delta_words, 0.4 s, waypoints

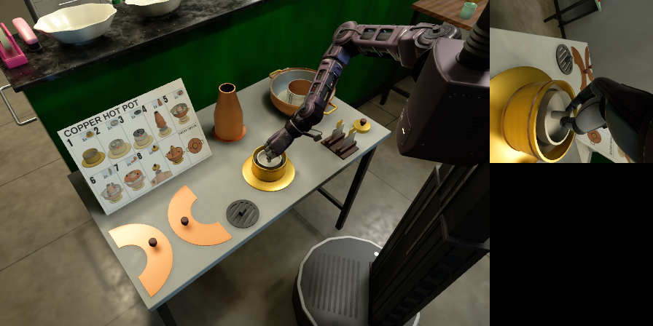R 90 848 785, -41 87 29, -58 0 -81, 3, tips 13 28 104, 13 49 105, 5 38 53, -9 36 47, -19 35 43. Base. Camera 1694, 0 75 66, 100 0 0

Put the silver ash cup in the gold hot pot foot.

R right 1 down 41 tipaway 0 close 3t501513496i502488495m500500500r500500500l500500500
